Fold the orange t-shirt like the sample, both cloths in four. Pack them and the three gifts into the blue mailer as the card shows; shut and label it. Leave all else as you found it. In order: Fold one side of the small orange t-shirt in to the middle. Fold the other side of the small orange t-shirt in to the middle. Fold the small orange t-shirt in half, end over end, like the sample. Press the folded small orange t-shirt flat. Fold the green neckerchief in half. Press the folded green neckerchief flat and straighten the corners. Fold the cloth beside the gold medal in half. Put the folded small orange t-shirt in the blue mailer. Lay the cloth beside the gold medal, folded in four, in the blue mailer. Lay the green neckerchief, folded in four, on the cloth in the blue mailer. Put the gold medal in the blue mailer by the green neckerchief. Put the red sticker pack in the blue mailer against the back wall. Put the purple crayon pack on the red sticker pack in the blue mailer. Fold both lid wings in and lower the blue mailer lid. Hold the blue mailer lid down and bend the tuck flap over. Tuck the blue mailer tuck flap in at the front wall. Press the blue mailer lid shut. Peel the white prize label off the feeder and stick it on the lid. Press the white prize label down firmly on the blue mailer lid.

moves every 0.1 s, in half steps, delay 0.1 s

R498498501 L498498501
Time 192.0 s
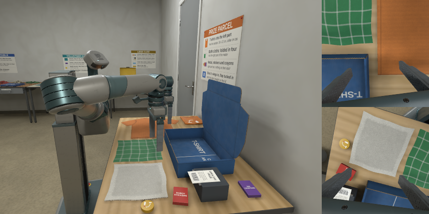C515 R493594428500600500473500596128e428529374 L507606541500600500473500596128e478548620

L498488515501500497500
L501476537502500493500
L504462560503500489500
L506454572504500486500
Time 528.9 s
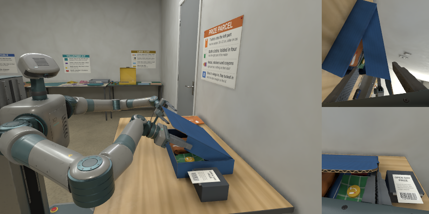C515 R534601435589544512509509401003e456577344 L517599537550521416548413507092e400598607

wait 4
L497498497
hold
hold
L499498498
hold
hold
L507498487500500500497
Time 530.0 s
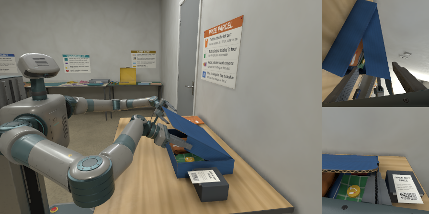C515 R534601435589544512509509401003e456577344 L517599537550521416548413507092e400598608

L515500474
L522504462
L522506457
L519508461
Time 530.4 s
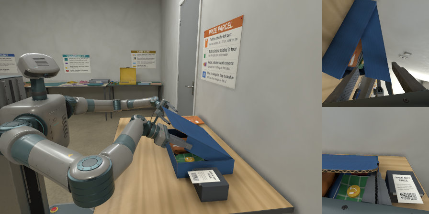C515 R534601435589544512509509401003e456577344 L519599533550521416548413507089e404598605

L515506468
L509504482
L503500491
hold
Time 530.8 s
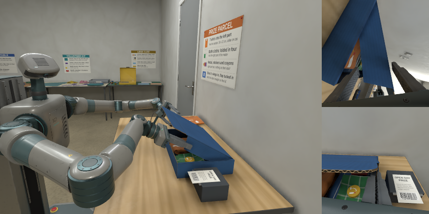C515 R534601435589544512509509401003e456577344 L522600528550521416548413507089e406599603

L499498498500500500497
L499498498500500500496
hold
L497498499500500500497
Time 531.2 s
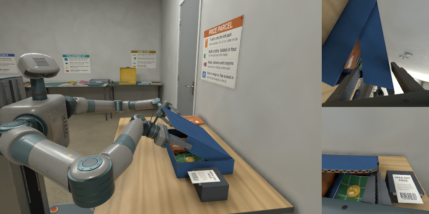C515 R534601435589544512509509401003e456577344 L522600528550521416548413507085e406599603

hold
L498498501500500500497
hold
L497498499500500500497
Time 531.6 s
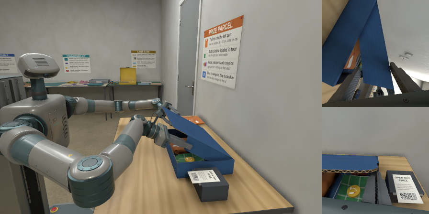C515 R534601435589544512509509401003e456577344 L522600528550521416548413507079e406599603

hold
L497498499500500500497
hold
L497498499502500499497
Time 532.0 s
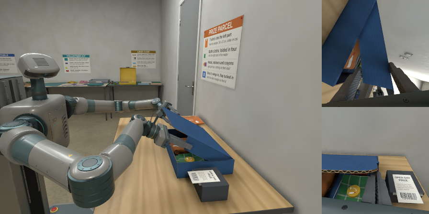C515 R534601435589544512509509401003e456577344 L522600528550520416548413507074e406599603

hold
L497500499500500500497
hold
hold
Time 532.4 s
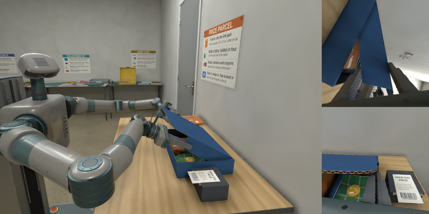C515 R534601435589544512509509401003e456577344 L522600528550521416548413507071e406599603

hold
hold
R500498500500500500515
hold
hold
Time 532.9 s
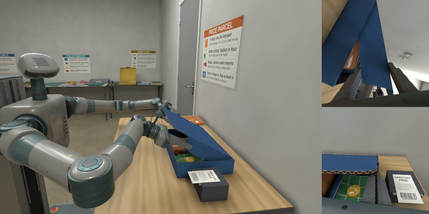C515 R534601435589544513509509401018e456577344 L522600528550520416548413507070e406599603

hold
R486492496498500501500
R463484490496498499500
R441474487493496498500
R429468489493496498500
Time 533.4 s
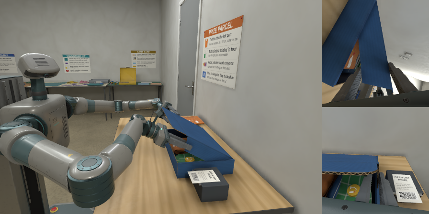C515 R529599434589544512510507401018e455576342 L522600528550520416548413507070e406599603

R423462495494496502500e492468488
R418456507496498508500
R414452521495498512503
R414450539496498514500
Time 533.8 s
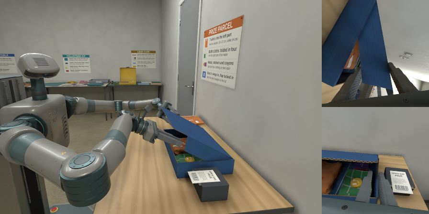C515 R518593434588546513512505401019e455570341 L522600528550520416548413507070e406599603

R422446554494498514500
R439446565495498516500e533436580
R459444576495500518500e534432588
R476440585496500520500
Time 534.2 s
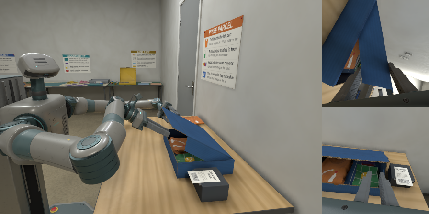C515 R506585443584553513513503401021e460559353 L522600528550520416548413507070e406599603

R489440593496498520500
R497444599494498521500
R502456602496498520500
R506468601495498518500
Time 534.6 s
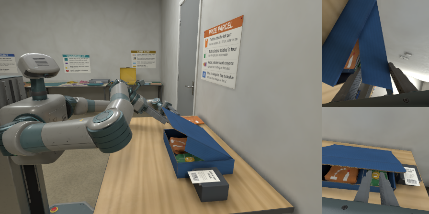C515 R504574461575565511513501401021e464549372 L522600528550520416548413507070e406599603

R513478596497498516500
R519486595496498514500
R524490589497498511500
R524496585499498509500
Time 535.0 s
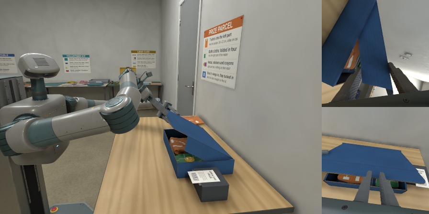C515 R507572478569572509514500401021e466545390 L522600528550520416548413507070e406599603

R522508577500498506500
R521522569
R516526552e502510547
R509516529
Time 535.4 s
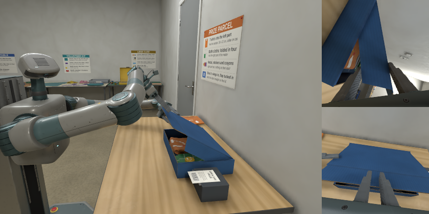C515 R511575490566574509515500401021e467546402 L522600528550520416548413507070e406599603

hold
hold
R497498499
hold
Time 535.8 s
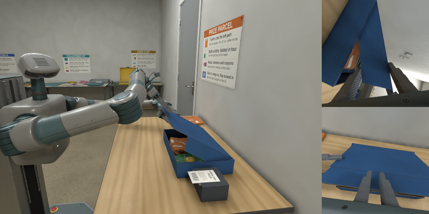C515 R512575492567574510515500401021e467546403 L522600528550520416548413507070e406599603

R497500499
R492508496
R486518496
R482524495
R482524495
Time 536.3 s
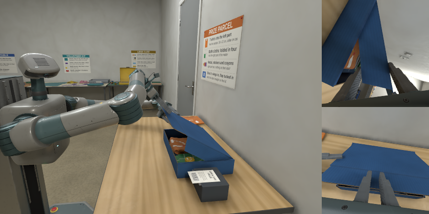C515 R511577492567574510515500401021e467547402 L522600528550520416548413507070e406599603

R482524495
R484528495
R484534497
R488538495 L499490498500500500500
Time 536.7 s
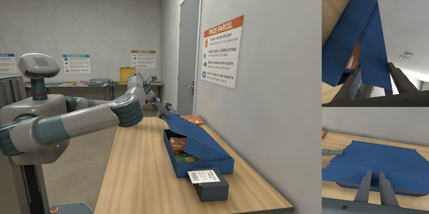C515 R508581491567573510515500401021e468549402 L522601528550521416548413507071e406599603

R492540496 L499490498500500500496
R497544497
R502546499 L499492498499498503508
R506546500
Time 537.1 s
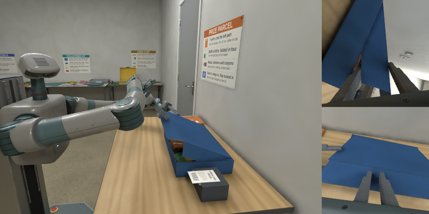C515 R507586491567573510515501401020e468552401 L522601528550520416546411506073e406599603

R513544500 L497492499497498505508
R518542498
R521538500
R521532500
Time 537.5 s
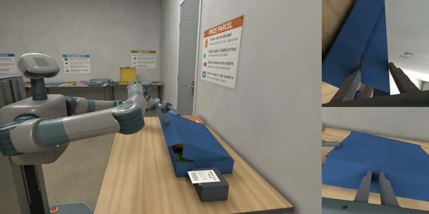C515 R509592492567574511515501401021e469556401 L522601528551520416547412507074e406599603

R518526498 L495494497499502503508
R518522498
R518520497
R516520497 L497492497
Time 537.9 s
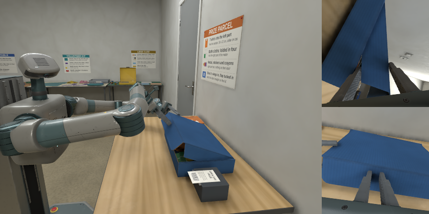C515 R512594492567573511515501401020e469557401 L522601528550521416547412507074e406599603

R514520498
hold
hold
hold
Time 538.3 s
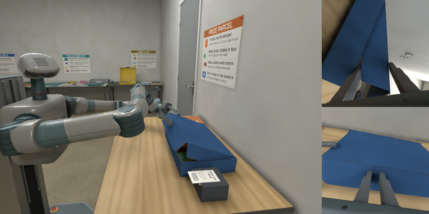C515 R513594493567573511516501401020e469558401 L523601528550521416547412506074e406599603

hold
R505510496
R505504494
R503496495
R501492496
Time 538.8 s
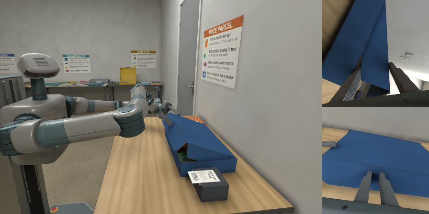C515 R513594492567573511515501401021e469557401 L523601528550520416547412507074e406599603

R499486496
R497484497
R497482497
R497482497
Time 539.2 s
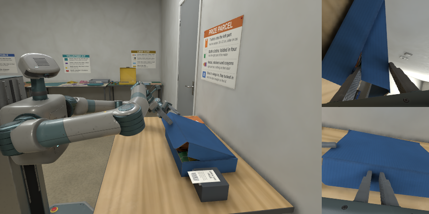C515 R513592492566574511515501401021e469556401 L523600528550520416547412507074e406599603

R497480497
R497480497
R495478497 L497498497
R494478495 L497498497500500500508
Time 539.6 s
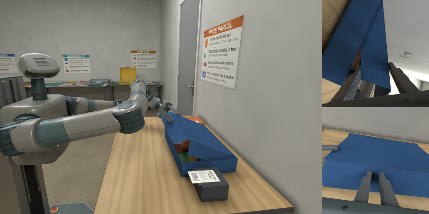C515 R512588492567574510515500401021e469554402 L522600528550520416548412507072e406599603

R492474496
R490472495 L497498499500500500508
R488468495
R488470495
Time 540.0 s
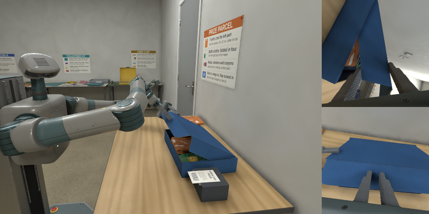C515 R511584492567574510515500401021e468551402 L522600528550520416548413507071e406599603

R491478497
hold
hold
hold
